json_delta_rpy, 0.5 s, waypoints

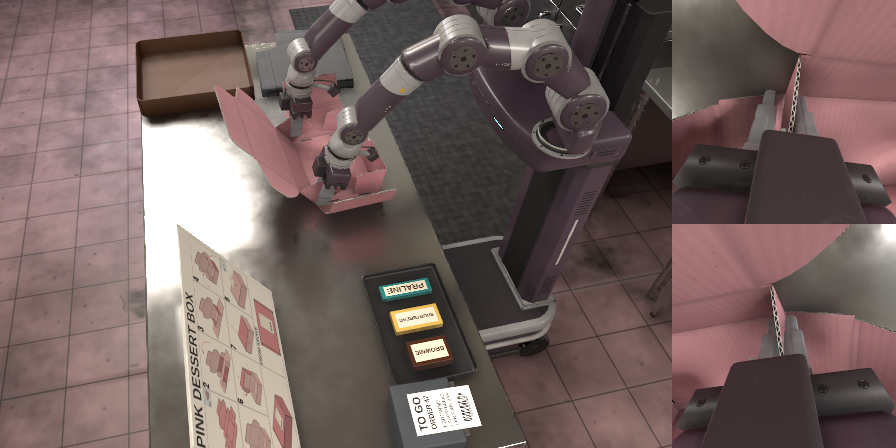R 604 -153 43, 13 0 -99, 7 -100 1, 6. L 586 93 41, 29 -6 -95, -2 -100 6, 20. Base. Camera 790 1062 1086, -16 -63 -76, -97 23 1

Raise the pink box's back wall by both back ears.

{"right": {"position": {"x": -9.8, "y": -0.3, "z": -4.2}, "rotation": {"roll": 1.2, "pitch": -14.0, "yaw": 0.2}, "grip": 0.00}, "left": {"position": {"x": -11.0, "y": -3.0, "z": -2.2}, "rotation": {"roll": 2.5, "pitch": 13.7, "yaw": 2.4}, "grip": 0.00}, "base": {"forward": 0.1, "left": -0.1, "turn_left": 0.0}}
